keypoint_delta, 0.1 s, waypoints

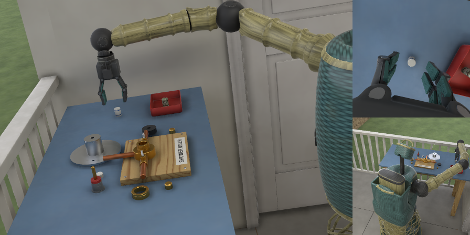R -334 628 1730, 0 100 0, 100 0 2, 68. Base. Camera 702, -6 39 92, 99 15 0

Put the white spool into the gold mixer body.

R501517500529499500469499500 B500500500
